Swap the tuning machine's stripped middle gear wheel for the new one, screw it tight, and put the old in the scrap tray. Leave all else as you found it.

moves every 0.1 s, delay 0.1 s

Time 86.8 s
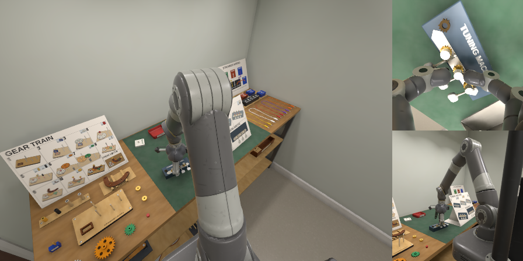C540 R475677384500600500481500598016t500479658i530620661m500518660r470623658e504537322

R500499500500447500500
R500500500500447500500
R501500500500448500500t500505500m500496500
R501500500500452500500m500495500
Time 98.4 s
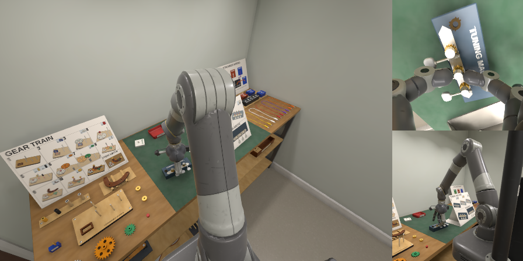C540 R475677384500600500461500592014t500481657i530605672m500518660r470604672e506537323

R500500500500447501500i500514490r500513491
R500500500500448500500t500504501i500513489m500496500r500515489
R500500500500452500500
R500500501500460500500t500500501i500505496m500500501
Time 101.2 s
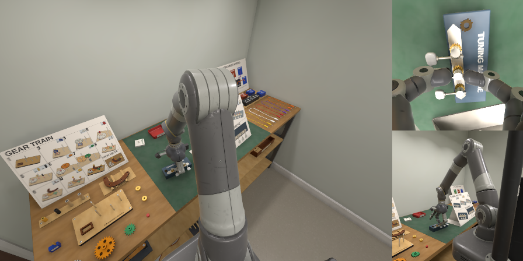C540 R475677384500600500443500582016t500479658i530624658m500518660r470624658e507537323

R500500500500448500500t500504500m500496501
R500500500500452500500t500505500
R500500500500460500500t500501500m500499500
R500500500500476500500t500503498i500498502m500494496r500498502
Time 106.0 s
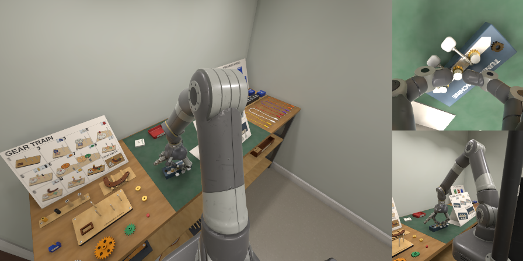C540 R475677384500600500402500519010t500482657i530623658m500516659r470623658e512538325

R500500500500495500500t500506497i500497502m500488494r500497502
R501500500500521500500t500512493i500495504m500480487r500493505
R501500500499544500500t500513492i500492506m500478486
R500500500500553500500t500512494i500492506m500479488r500492506
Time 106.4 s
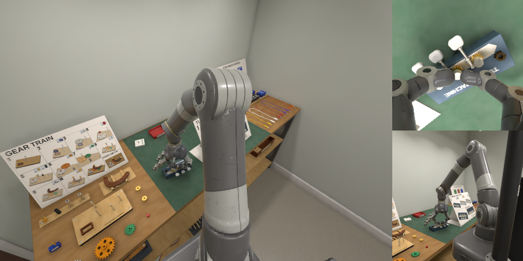C540 R475677384500600500404500528006t500484656i530619662m500514659r470617663e510538325

R500500500500554500500t500511495i500492506m500481490r500492505
R501500500500554500500t500509495i500492505m500483491r500492505
R501500500500553500500t500507496i500492505m500486492r500492505
R501501499500553500500t500506497i500492505m500488494r500492504
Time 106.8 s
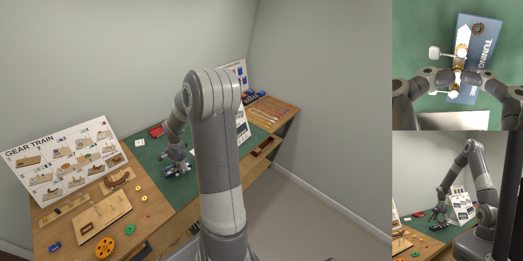C540 R475677384500600500457500590006t500485657i530609669m500514659r470608669e504537322

R501501499500553500500t500504498i500495503m500492496r500495503
R501500499500548500500t500501500i500501499m500497499r500502499
R501501499500540500500t500499500i500505497m500501500r500505497
R500501499500523500500t500498500m500502500
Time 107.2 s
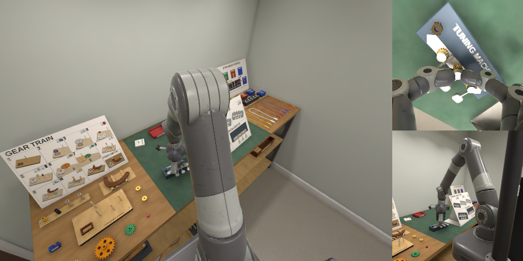C540 R475677384500600500532500595007t500484657i530604672m500515660r470604671e499537320

Rt500497500m500503500
Rt500496500
R500500500
R500500500500496500500
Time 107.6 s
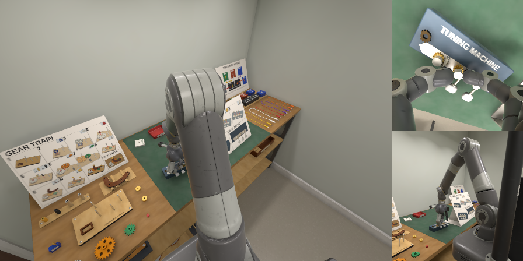C540 R475677384500600500544500590013t500481657i530608669m500518660r470607669e499537320

R500500500500478500500i500503498r500504498
R500500501500458500500i500509493m500501500r500510494
R500500501500449500500
R500500500500447500500t500499501i500508494r500508495
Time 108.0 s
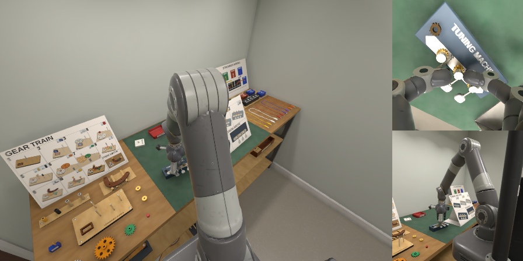C540 R475677384500600500501500600015t500480657i530613666m500518660r470614665e502537322

R500500499500447500500i500507495r500507495
R500500500500447500500i500506496r500505495e516501505
R500500500500447500500i500504496r500504497
R501499500500448500500t500504500i500503497m500496500r500503497
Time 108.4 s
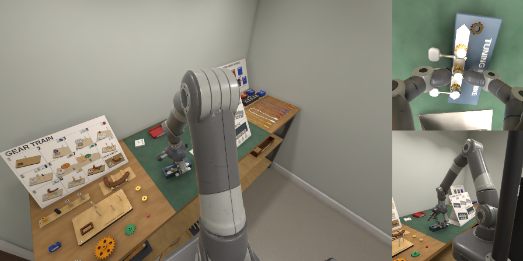C540 R475677384500600500427500568016t500479658i530623659m500519660r470621660e509537324

R500499500500453500500t500505500m500495500
R500500500500460500500t500502500m500499500
R500501500500476500500t500503498i500503498m500494496r500499501
R500500500500495500500t500508495i500499500m500485491r500493506
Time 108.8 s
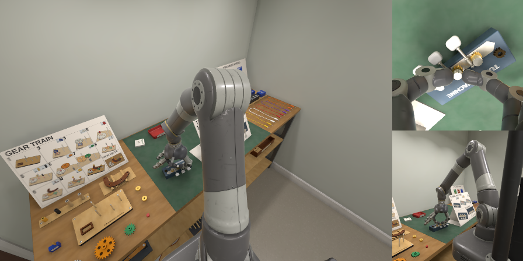C540 R475677384500600500400500508011t500482658i530621661m500516660r470624657e513538325

R500500500500521500500t500513492i500495504m500477486
R501500500500544500500t500513492i500492506r500492506
R501499500500553500500t500513493i500492506m500479488r500492506
R501499500500554500500t500512494i500492506m500480489r500492506
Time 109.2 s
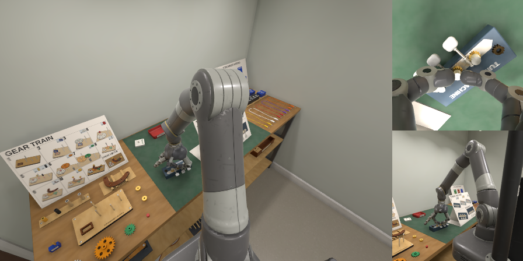C540 R475677384500600500412500547006t500484656i530615665m500514659r470616664e509537324

R501500500500554500500t500510495i500492505m500482490r500492505
R501500500500554500500t500508496i500492505m500485492r500492505
R501500500500554500500t500506496i500492505m500487493r500492505
R501500500500552500500t500504498i500495503m500491496r500495503
